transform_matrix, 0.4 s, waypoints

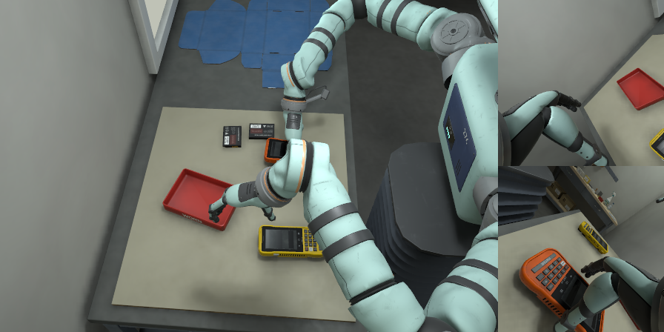R 427 -129 45, 4 0 -100, 8 100 0, 81, tips 13 -10 103, 18 89 104, 3 90 105. L 522 206 280, 0 0 -100, -100 0 0, 81, tips 13 10 103, 18 -89 104, 3 -90 105. Base. Camera 465 593 981, 7 -58 -81, -100 -7 -3
right matrix: -0.996 0.080 0.039 0.427 0.080 0.997 -0.002 -0.129 -0.039 0.001 -0.999 0.045; gripper: 0.081; thumb: 0.013 -0.010 0.103; index: 0.018 0.089 0.104; middle: 0.003 0.090 0.105
left matrix: 0.000 -1.000 0.001 0.522 -1.000 0.000 0.000 0.206 0.000 -0.001 -1.000 0.280; gripper: 0.081; thumb: 0.013 0.010 0.103; index: 0.018 -0.089 0.104; middle: 0.003 -0.090 0.105
base: 0.000 0.000 0.000

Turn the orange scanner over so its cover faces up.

right matrix: -0.996 0.080 0.042 0.427 0.080 0.997 -0.003 -0.130 -0.042 0.001 -0.999 0.034
